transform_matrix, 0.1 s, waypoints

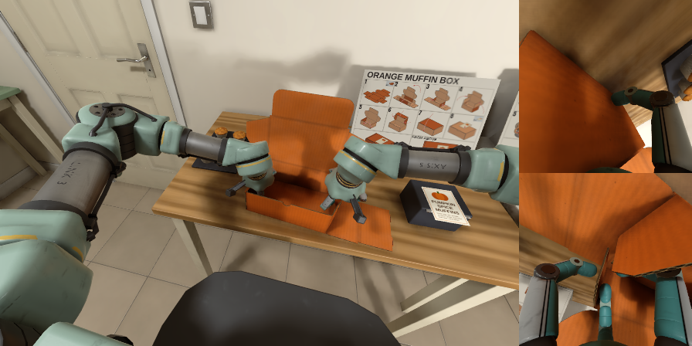R 543 -103 46, 40 -5 -91, 12 99 0, 30, tips 0 -22 133, 21 12 132, -20 11 133. L 563 132 17, 49 4 -87, 17 97 14, 6, tips 0 18 132, 4 -5 132, -7 -5 132. Base. Head 14 44. Camera 102 20 525, 70 17 -69, 24 -97 0
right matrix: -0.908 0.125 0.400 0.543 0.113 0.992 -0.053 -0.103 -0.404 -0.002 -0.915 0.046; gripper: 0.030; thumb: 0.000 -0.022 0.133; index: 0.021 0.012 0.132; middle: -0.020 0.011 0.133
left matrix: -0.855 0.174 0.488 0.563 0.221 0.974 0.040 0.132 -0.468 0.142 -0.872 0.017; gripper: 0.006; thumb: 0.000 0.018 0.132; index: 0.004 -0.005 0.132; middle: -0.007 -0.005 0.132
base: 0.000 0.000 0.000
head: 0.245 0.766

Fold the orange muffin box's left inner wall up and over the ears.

right matrix: -0.908 0.125 0.399 0.544 0.113 0.992 -0.053 -0.103 -0.402 -0.003 -0.915 0.045; gripper: 0.025; thumb: 0.000 -0.020 0.133; index: 0.018 0.011 0.132; middle: -0.017 0.009 0.133
left matrix: -0.851 0.146 0.504 0.564 0.204 0.977 0.062 0.134 -0.484 0.156 -0.861 0.005; gripper: 0.000; thumb: 0.000 0.014 0.130; index: 0.000 0.001 0.128; middle: -0.002 0.000 0.129
head: 0.249 0.766
